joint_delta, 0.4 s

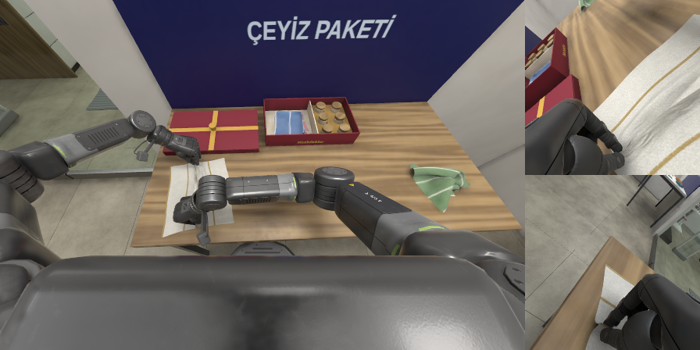R joints 49 -4 -90 95 46 -59 4, 214 227 27, 0 0 -100, -6 100 0, 0, tips 14 39 125, 17 52 126, 7 44 63, -10 41 57, -21 40 52. L joints 67 55 -91 79 120 -55 -81, 452 273 27, 0 -1 -100, -6 100 -1, 0, tips 14 -40 125, 18 -54 126, 6 -45 62, -10 -42 56, -22 -42 51. Torso joints 342. Base. Head 0 60. Camera 64 3 616, 49 0 -87, 0 -100 0

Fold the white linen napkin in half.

R516491514511512478509500t503524490i504477490m500500500r499502499l500501499 L530511484525502497522500t503476490i503523490m500500500r500499500l501501500 B500500500
